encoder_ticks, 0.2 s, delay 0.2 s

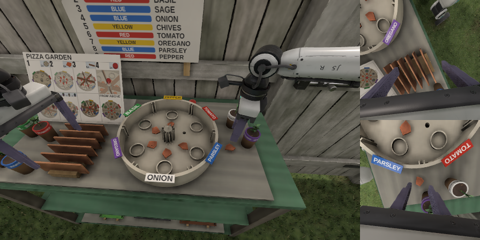R joints 106 47 -113 101 -81 77 -13, 467 -235 113, 0 1 -100, 90 -43 0, 50. L joints 125 62 -124 108 -76 83 -76, 427 327 169, 0 0 -100, -90 44 0, 128. Torso joints 374. Base. Head -5 46. Camera 150 -7 524, 69 -6 -72, -9 -100 0
3257,2578,765,3201,1128,2926,1903,50,3470,2754,633,3280,1185,2987,1188,128,374,0,0,2048,1990,2572

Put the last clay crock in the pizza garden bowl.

3247,2579,761,3199,1121,2919,1899,50,3470,2753,633,3280,1185,2988,1188,128,374,0,0,2048,1990,2572
